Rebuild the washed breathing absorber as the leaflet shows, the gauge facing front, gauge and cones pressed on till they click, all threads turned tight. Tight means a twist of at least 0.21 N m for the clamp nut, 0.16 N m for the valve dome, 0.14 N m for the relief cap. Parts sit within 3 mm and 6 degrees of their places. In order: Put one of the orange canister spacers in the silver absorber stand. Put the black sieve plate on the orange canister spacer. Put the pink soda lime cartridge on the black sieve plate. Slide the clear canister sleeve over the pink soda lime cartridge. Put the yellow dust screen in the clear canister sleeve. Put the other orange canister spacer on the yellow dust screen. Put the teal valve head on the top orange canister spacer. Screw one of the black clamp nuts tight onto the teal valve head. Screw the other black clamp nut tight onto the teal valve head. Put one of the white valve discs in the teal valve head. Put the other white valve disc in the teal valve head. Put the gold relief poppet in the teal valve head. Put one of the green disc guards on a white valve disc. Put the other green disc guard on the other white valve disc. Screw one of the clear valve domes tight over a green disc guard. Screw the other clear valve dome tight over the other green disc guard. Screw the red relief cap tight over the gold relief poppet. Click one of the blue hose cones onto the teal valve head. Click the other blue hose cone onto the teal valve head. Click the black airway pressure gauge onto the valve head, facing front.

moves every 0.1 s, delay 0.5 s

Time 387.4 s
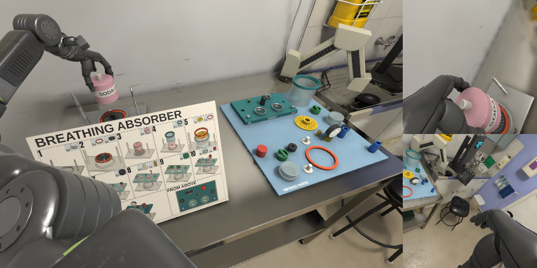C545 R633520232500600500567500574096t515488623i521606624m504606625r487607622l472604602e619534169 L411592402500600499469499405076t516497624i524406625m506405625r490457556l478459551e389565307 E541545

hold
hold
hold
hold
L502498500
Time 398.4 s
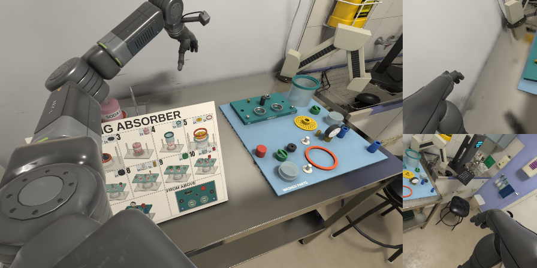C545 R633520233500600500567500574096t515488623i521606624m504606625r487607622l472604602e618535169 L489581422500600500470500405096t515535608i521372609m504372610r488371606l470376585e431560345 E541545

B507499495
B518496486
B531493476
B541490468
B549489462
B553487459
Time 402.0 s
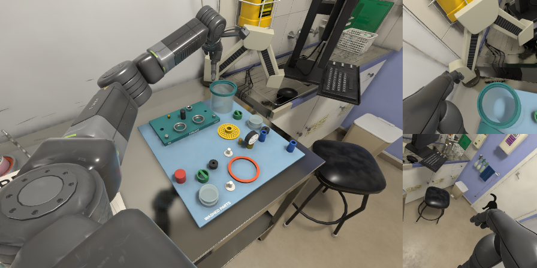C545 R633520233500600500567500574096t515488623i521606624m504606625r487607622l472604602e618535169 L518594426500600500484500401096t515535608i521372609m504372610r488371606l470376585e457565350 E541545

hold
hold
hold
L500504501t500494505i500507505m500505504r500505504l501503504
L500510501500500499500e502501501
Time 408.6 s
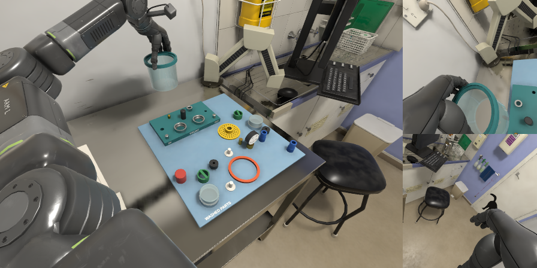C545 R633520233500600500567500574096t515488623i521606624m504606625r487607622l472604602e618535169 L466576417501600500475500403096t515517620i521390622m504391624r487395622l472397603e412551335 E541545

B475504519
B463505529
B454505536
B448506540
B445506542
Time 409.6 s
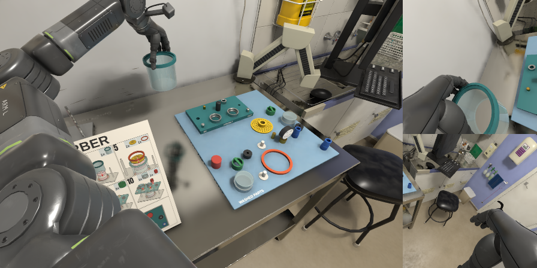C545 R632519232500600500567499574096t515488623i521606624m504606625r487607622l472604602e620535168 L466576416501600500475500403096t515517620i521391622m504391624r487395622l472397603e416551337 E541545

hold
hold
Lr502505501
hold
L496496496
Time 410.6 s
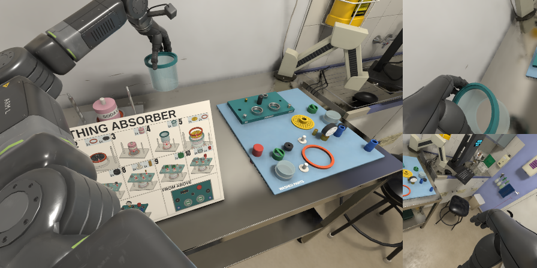C545 R633520233500600500567500574096t515488623i521606624m504606625r487607622l472604602e617534168 L466577417501600500475500403096t515517620i521391622m505392625r488395622l472397603e411551334 E541545

L499489499
L493481497
L477482494500502500500
L462488490500503500500
L452493488500503500500
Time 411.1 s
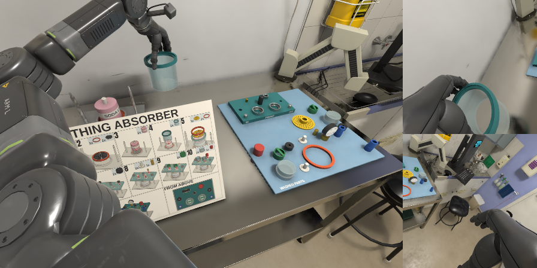C545 R633520233500600500567500574096t515488623i521606624m504606625r487607622l472604602e618535169 L466576417501600500475500403096t515517620i521391622m505392625r488395622l472397603e412551335 E541545

L450495488500504500500
L449496488500504500500t498488502i498514504m500510501r501506502
L450496488500503500500
L450497488500503501500
L451497489500504501500
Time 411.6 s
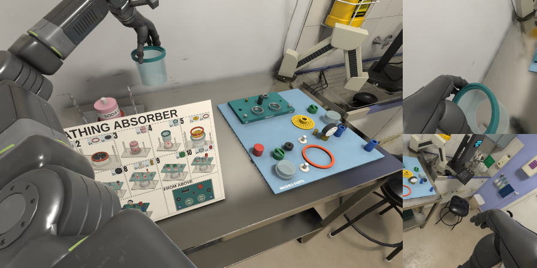C545 R633520233500600500567500574096t515488623i521606624m504606625r487607622l472604602e618535169 L454570414501600500472500404096t515517620i521391622m505392625r488395622l472397603e408552332 E541545

L455501489499504500500
L460507491500503500500
L468516492500502500500e492510487
L475524494500501501500e492512487
L485530496
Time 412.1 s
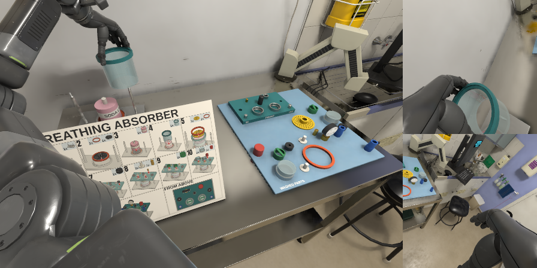C545 R633520233500600500567500574096t515488623i521606624m504606625r487607622l472604602e619535169 L427569409501600500466500406096t516517620i521391622m505392625r488395623l472397603e398556322 E541545

L492533498
L498527499
L501519499
L502509499
hold
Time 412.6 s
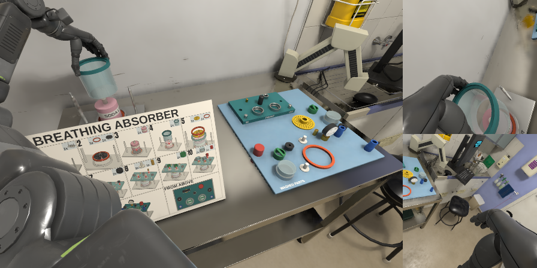C545 R633520233500600500567500574096t515488623i521606624m504606625r487607622l472604602e619535169 L408578405501600500462500408096t516517620i521391622m504392625r488395623l472397603e393561315 E541545

hold
Lt496488502i499514504r501505501
L501498500
hold
L502497500
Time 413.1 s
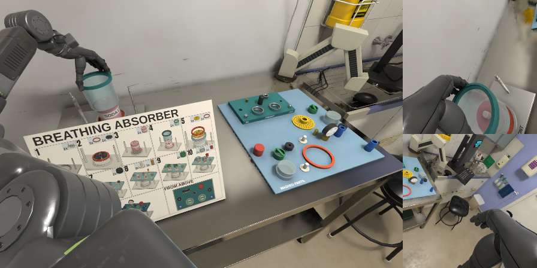C545 R633520233500600500567500574096t515488623i521606624m504606625r487607622l472604602e619535169 L407589405500600500462500408096t516517620i521391622m504392625r488395623l472397603e390563310 E541545

L503497500
L503497500
hold
L502498500
hold
L501501501
L500506504501501502500
L501512504501501503500
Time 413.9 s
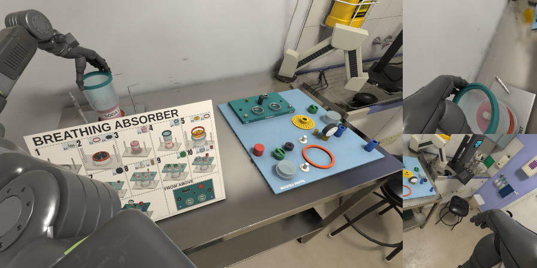C545 R633520233500600500567500574096t515488623i521606624m504606625r487607622l472604602e619535169 L407589405500600500462500408096t515517620i521391622m504392625r488395623l472397603e390563310 E541545

L501515502
L501516500
L501517499
L502517499
L501517499
L501515500e500506498
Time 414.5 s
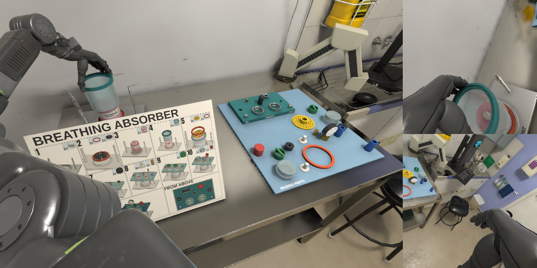C545 R633520233500600500567500574096t515488623i521606624m504606625r487607622l472604602e619535169 L407592406498600501461500408096t515517620i521391622m504392625r488395623l472397603e390563310 E541545

L501513500e500505499
L502509500
L501504499
hold
hold
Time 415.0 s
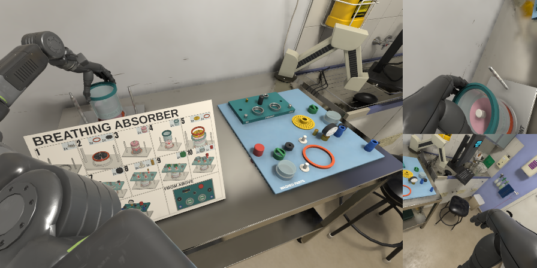C545 R633520233500600500567500574096t515488623i521606624m504606625r487607622l472604602e619535169 L407602406498600501461500408096t515517620i521391622m504392625r488395623l472397603e389564308 E541545

hold
hold
L502500500500499500500
L502502500
L501503500
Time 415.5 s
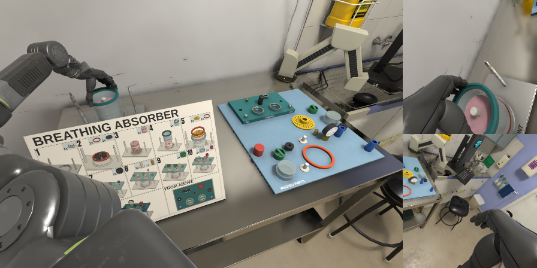C545 R633520233500600500567500574096t515488623i521606624m504606625r487607622l472604602e619535169 L407607406498600501461500408096t515517620i521391622m504392625r488395623l472397603e389565308 E541545

L501502500501500501500
L502502499
L502503499
L501503500
L501498500
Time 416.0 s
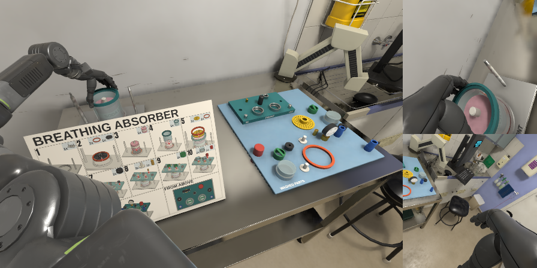C545 R633520233500600500567500574096t515488623i521606624m504606625r487607622l472604602e619535169 L407608406498600501462500408096t515517620i521391622m504392625r488395623l472397603e389565308 E541545

hold
hold
hold
hold
hold
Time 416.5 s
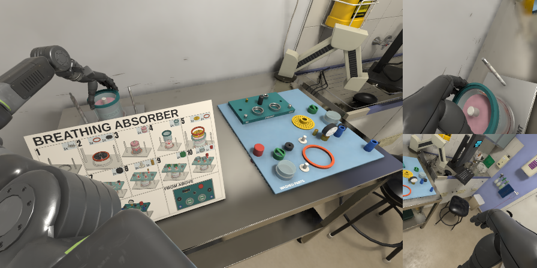C545 R633520233500600500567500574096t515488623i521606624m504606625r487607622l472604602e619535169 L407610407497600502462500408096t515517620i521391622m504392625r488395623l472397603e389566308 E541545

Lt497489502m500509501r502505501
L501499500t498495501i499506502m500504501r501502500
L501498500t500501500i500499500m500499500r500499500
L501491499t500501499i500499499m500499499l500499500
L501483500500500499500t500501499i500499499m500498499r500498499l500498499
L501480500499500498500t500501498i500498498m500498498r500498499l500497498
L501483500498500498500t500504498i500495497m500494496r500493496l500493496
L502490500t498505497i500494496m500492494r500491494l500489492
Lt498504499m500494496r500491494
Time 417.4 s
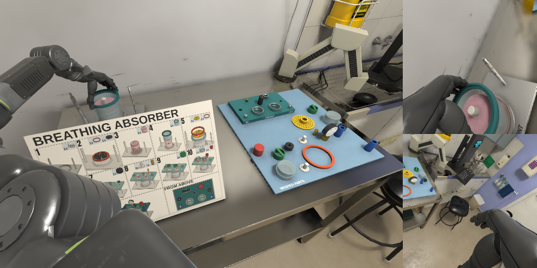C545 R633520233500600500567500574096t515488623i521606624m504606625r487607622l472604602e619535169 L407610406497600501462500408096t515519620i522389622m504390625r488394622l472397603e389566308 E541545

L501499500500500500500t500502499r500494496
hold
Li499500500l500499499
Lt500499501i498501502m500507501r500501500
Lt501496503i497505504m499532500r500522504l501508505
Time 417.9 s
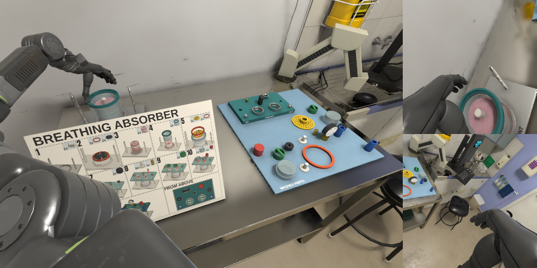C545 R633520233500600500567500574096t515488623i521606624m504606625r487607622l472604602e619535169 L407602406500600500462500408096t514523617i522384618m504384619r488386618l472390598e390564309 E541545

Lt501492505i496509505m501564480r501561492l502536512
Lt502490505i496510505m502563459r502572464l506567493
Lt500492504i497507503r502550452l506565462
Lm500513475r502518461l503536455
Lm501503491r501503483
Lm500501495r500501494l501500492
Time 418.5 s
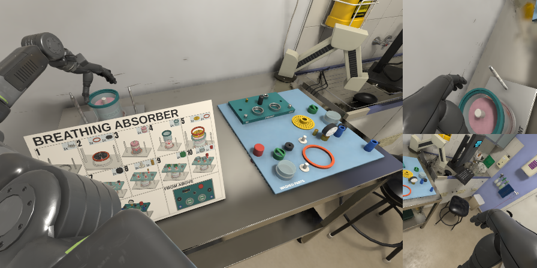C545 R633520233500600500567500574096t515488623i521606624m504606625r487607622l472604602e619535169 L407602407500600500462500408096t515523618i520384619m504393620r487387616l472388597e390564309 E541545

Lr500501497l501500496
Lm500500499l501500498
hold
Ll500500499
hold
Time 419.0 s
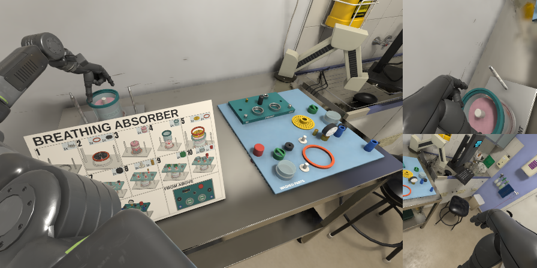C545 R633520233500600500567500574096t515488623i521606624m504606625r487607622l472604602e619535169 L407602406500600500462500408072t515512623i516394624m506456577r490459569l478461564e390564309 E541545

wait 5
Le498490498
Le498487499
Le498486498
Le498487498
Le498487499
Re500499500 Le499487499
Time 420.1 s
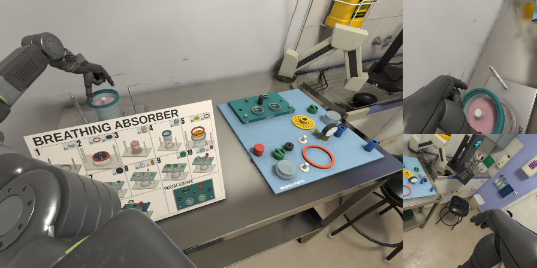C545 R633520233500600500567500574096t515488623i521606624m504606625r487607622l472604602e619535169 L407602406500600500462500408072t515512623i516394624m506456575r490460566l478461560e390564309 E541545

L501499500e500487499
Re499500499 Le500487499
Le501487500
Le501488500
hold
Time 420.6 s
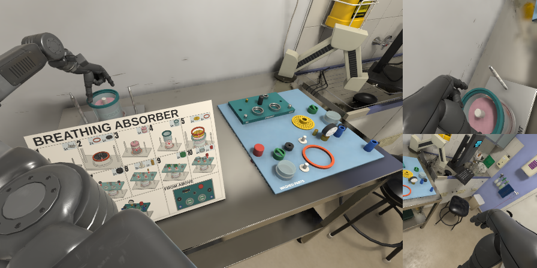C545 R633520233500600500567500574096t515488623i521606624m504606625r487607622l472604602e619535169 L407603406500600500462500408072t515512623i516394624m506456575r490460566l478461560e389558308 E541545

hold
hold
hold
hold
hold
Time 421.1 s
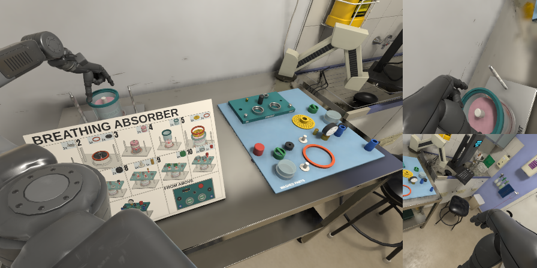C545 R633520233500600500567500574096t515488623i521606624m504606625r487607622l472604602e618534169 L407602406500600500462500408072t515512623i516394624m506456575r490460566l478461560e389550308 E541545

hold
L502489500t500493502i500507502
L504479501t500488502i500513502
L511471506500499500500t499485501i499516501
L521467513500498500500t499489500i499512500
L532472520500496500500t500491499i500510499
L540482524500495500500t500491500i500505500
L544487527500496501500t500495500i500505500
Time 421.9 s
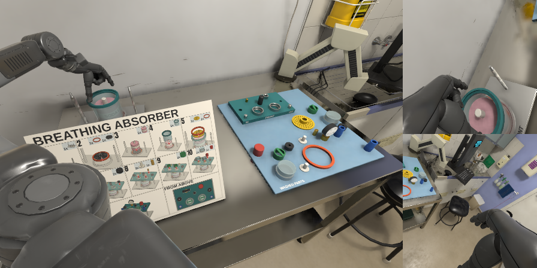C545 R633520233500600500567500574096t515488623i521606624m504606625r487607622l472604602e618534168 L407601406500600500462500408070t515511623i516396624m506456575r490460566l478461560e389550308 E541545

L544489527500496501500t500499500i500502500
L543489527500495500500t500495500i500508500m500500499r500500499l500500499
L542489526500495500500t500499500i500501500m500500499r500499500
L540492524501496500500t500496500i500504500
L535497520501497500500t500501500i500497500m500500501r500500501l501500500
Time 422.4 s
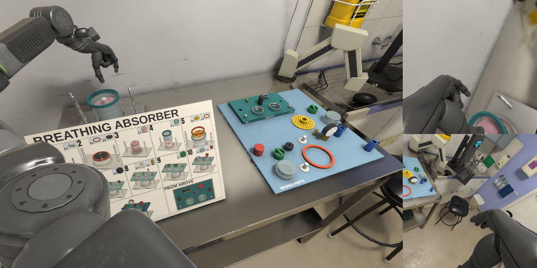C545 R633520233500600500567500574096t515488623i521606624m504606625r487607622l472604602e618534169 L419587414501600500467500406041t515493624i515416625m506456575r490460566l478461560e395551317 E541545

L522506512m500500501
L510511505t500501500
L501509500
L500502499
hold
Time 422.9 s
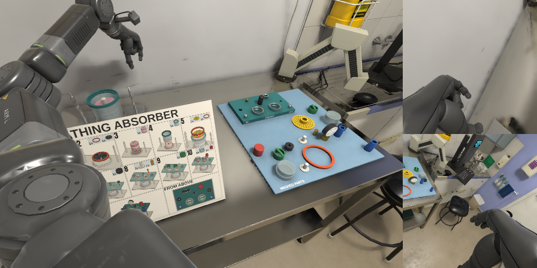C545 R633520233500600500567500574096t515488623i521606624m504606625r487607622l472604602e618534168 L441582428501600499474500403034t515488625i515420625m506456574r490460566l478461559e411557334 E541545

hold
B501499499
B505494490
B512484473
B519474456
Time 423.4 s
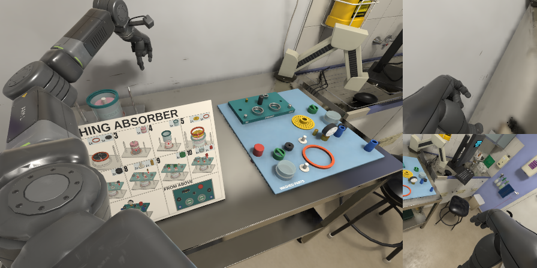C545 R633520233500600500567500574096t515488623i521606624m504606625r487607622l472604602e618534168 L447586431501600500476500403036t515488625i515418625m506456575r490460566l479461559e416559338 E541545

B523467445
B525464442
B524466444
L496500499500499500500 B520473454
B513483470
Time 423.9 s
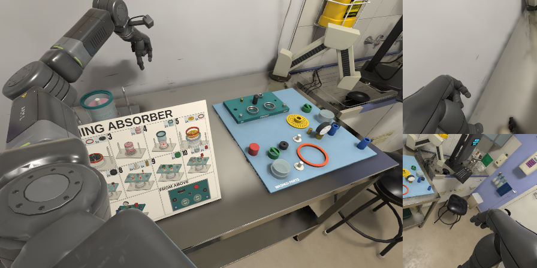C545 R633519232501600500567499574096t515488623i521606624m504606625r487607622l472604602e621534168 L448586431501600500476500403036t515488625i515418625m506456575r490460566l479461559e418559337 E541545

L491500499
hold
hold
hold
hold
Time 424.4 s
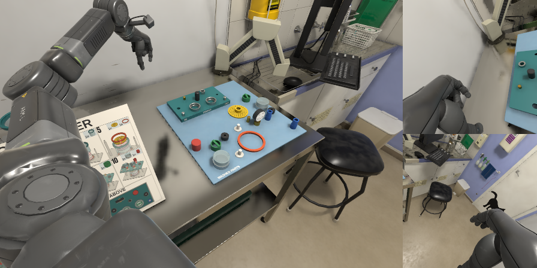C545 R633521233499600500567500574096t515488623i521606624m504606625r487607622l472604602e615534168 L447586431500600500476500403036t515488625i515418625m506456575r490460566l479461559e413559338 E541545

hold
hold
hold
hold
hold
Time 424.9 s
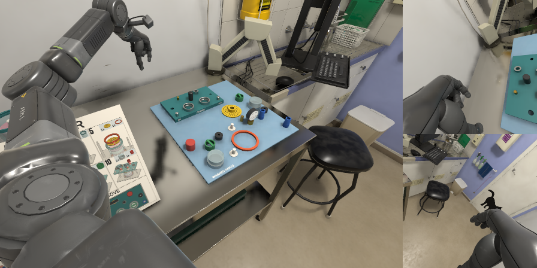C545 R633519233501600500567499574096t515488623i521606624m504606625r487607622l472604602e620534168 L448586431501600500476500403036t515488625i515418625m506456575r490460566l479461559e417559337 E541545

L500498500
L504490501
L510483504500499500500
L524489513500498500500
L537502521500496500500
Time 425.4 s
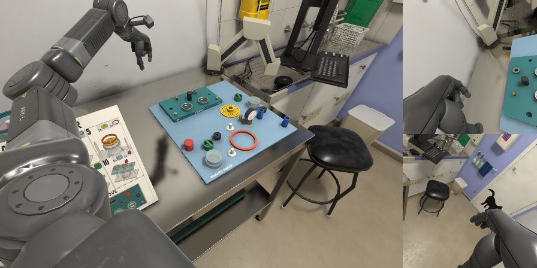C545 R633520233500600500567500574096t515488623i521606624m504606625r487607622l472604602e618534168 L447586431500600500476500403036t515488625i515418625m506456575r490460566l479461559e416559338 E541545

L546510524500495501500
L549513522501494501500
L551513516501495500500
L550514510501495500500
L551513504501495500500
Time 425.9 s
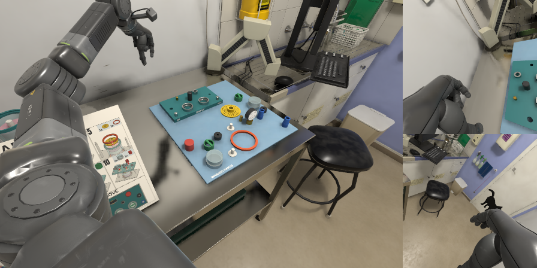C545 R633520233500600500567500574096t515488623i521606624m504606625r487607622l472604602e618534168 L452582434501600500478500402036t515488625i515418625m506456575r490460566l479461559e422559341 E541545

L551514497500495500500
L551515491500495500500
L550516486500494501500e519507500
L550518480500494501500
L547518477500495500500
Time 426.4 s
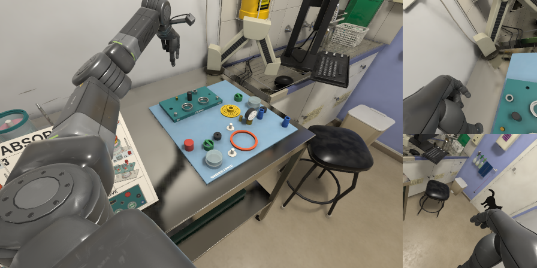C545 R633520233500600500567500574096t515488623i521606624m504606625r487607622l472604602e618534168 L478589444501600500487500401036t515488625i515418625m506456575r490460566l479461559e445560349 E541545

L546520476499496500500
L490500508499500500500
hold
R499499503 L497502503
hold
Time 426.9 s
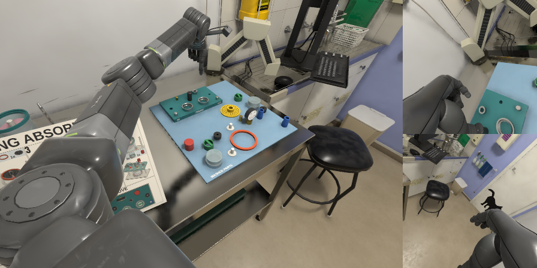C545 R633520233500600500567500574096t515488623i521606624m504606625r487607622l472604602e618534169 L504596439500600501498501400036t515488625i515418625m506456575r490460566l479461559e458563352 E541545

hold
L500501503500500500500
Le498495500
hold
Le497493500
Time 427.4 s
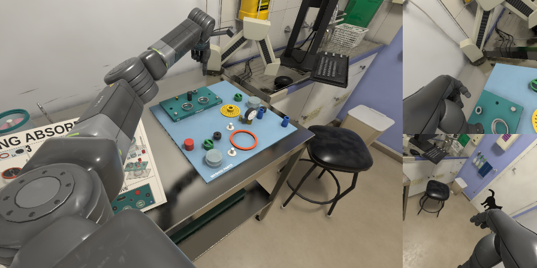C545 R633520233500600500567500574096t515488623i521606624m504606625r487607622l472604602e618534170 L505596439500600501498501400036t515488625i515418625m506456575r490460566l479461559e459562352 E541545

hold
L498500500
hold
L499498498
hold
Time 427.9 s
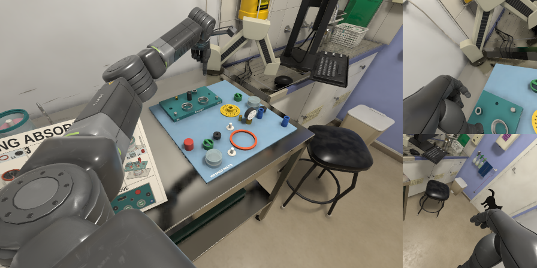C545 R633520233500600500567500574096t515488623i521606624m504606625r487607622l472604602e617534169 L505595439500600501498501400036t515488625i515418625m506456575r490460566l479461559e458561352 E541545

Le498492500
Le497488500
Le497488500
Le497487500
Re500500500 Le498486500
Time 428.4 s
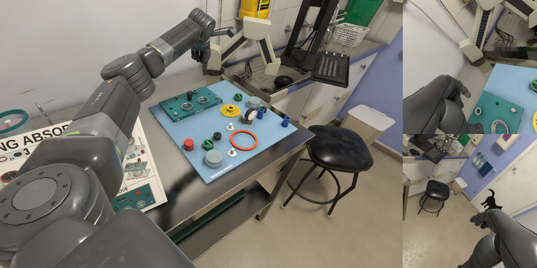C545 R633520232500600500567500574096t515488623i521606624m504606625r487607622l472604602e618534168 L505596439500600501498501400036t515488625i515418625m506456575r490460566l479461559e458560351 E541545

Le500486499
Le500488499
Le501487499
Le502486499
Le502489499
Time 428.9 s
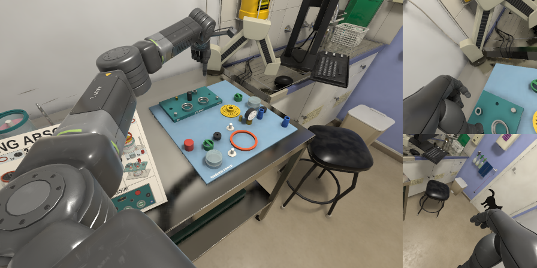C545 R633520233500600500567500574096t515488623i521606624m504606625r487607622l472604602e618534168 L505597439500600501498501400036t515488625i515418625m506456575r490460566l479461559e456555351 E541545

Le502487498
hold
hold
hold
hold
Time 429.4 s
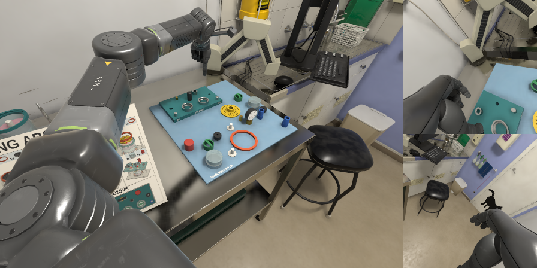C545 R633520233500600500567500574096t515488623i521606624m504606625r487607622l472604602e618534168 L505596439500600501498501400036t515488625i515418625m506456575r490460566l479461559e457547350 E541545

L506502496500499500500
L513507491
L522516485500498500500
L529524481500497500500
L534528479500496500500
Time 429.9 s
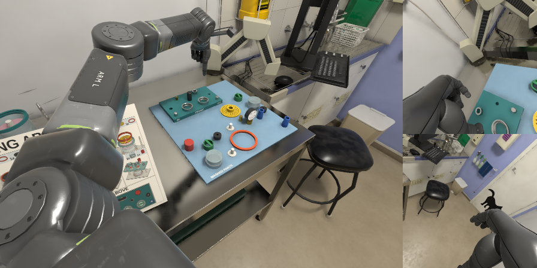C545 R633520233500600500567500574096t515488623i521606624m504606625r487607622l472604602e618534168 L505596439500600501498501400036t515488625i515418625m506456575r490460566l479461559e457544350 E541545

L536529478500496500500e522507500
L534529478500496500500e525507500
L532528479500497500500e526510500
L524530484500498500500e521514499
L516530489500498500500e520514499
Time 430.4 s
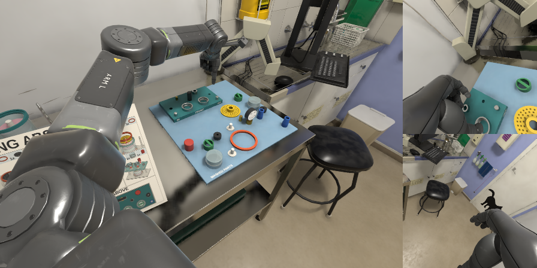C545 R633520233500600500567500574096t515488623i521606624m504606625r487607622l472604602e618534168 L516605432500600501502501400036t515488625i515418625m506456575r490460566l479461559e460546350 E541545

L507526494
L502519498
L499510500
L499502500
hold
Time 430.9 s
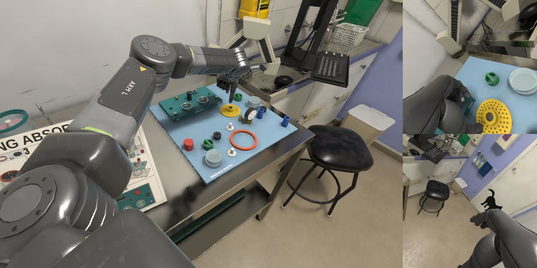C545 R633520232500600500567500574096t515488623i521606624m504606625r487607622l472604602e617534168 L532621422500600500508500400036t515488625i515418625m506456575r490460566l479461559e472551350 E541545

hold
hold
L499499499
L498499499
hold
hold
